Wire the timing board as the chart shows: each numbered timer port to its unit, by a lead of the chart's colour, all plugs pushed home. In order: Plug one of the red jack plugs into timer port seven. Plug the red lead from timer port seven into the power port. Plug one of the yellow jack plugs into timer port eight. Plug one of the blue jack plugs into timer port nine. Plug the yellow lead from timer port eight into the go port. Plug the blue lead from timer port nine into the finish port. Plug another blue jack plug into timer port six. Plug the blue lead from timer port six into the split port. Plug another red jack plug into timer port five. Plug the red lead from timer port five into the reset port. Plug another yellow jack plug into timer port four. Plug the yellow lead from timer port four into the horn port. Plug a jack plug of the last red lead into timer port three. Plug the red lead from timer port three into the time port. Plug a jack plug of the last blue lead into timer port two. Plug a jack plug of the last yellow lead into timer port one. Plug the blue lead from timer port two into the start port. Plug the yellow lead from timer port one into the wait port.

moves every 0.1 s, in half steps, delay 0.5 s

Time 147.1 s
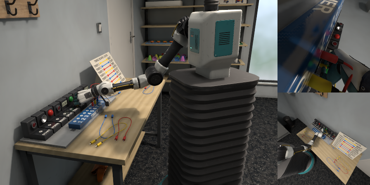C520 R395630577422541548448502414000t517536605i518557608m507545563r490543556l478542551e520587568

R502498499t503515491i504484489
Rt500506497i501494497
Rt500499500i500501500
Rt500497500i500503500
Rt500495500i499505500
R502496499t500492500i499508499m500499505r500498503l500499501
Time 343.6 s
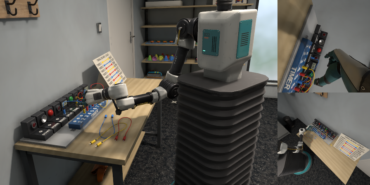C520 R428610526449541576416495446065t517492624i515600625m506544574r490540566l478539559e541598541

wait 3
R502496509497502500500t500508502i500496501
R500494523493506498500t500517502i500488501
R496490544488510494500i500489500
R492488559483514491500t500511500i500493499
R490486576479518489500t500509499i500492499
R489484587476522488500t500510500i500488500
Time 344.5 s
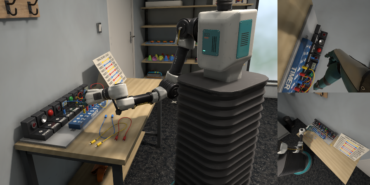C520 R428610526449541576416495446070t515488623i515603625m506544574r490540566l478539559e541598542

R491486580477520490500t500511500i500488500
R494486568481518492500t500511500i500488500
R497488548487512493500t500509500i500488500
R498490530492508496500t500509500i500495500
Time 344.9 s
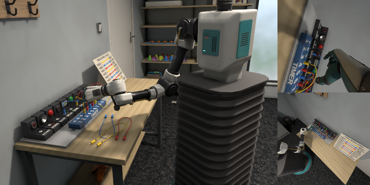C520 R427609536458551575412494454046t516506625i515590625m506544574r490540566l478539559e535595552

R498494514496504498500t500502500i500495500
Rt500504500
R502496499t500503499i500495499
Rt500512497i501488497m500500498r500500497l501500498
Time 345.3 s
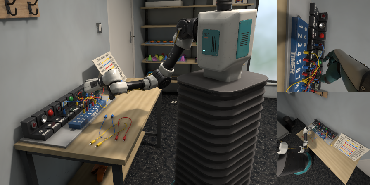C520 R425607553472565570406495467025t516519625i515574626m506544574r490540566l478539559e529587567

Rt500501500i499500500m499500500r500499500l501500500 B500500499
Rm500500501r500500501l500500501 B503499490
Rr500500501 B507497475
B511495459
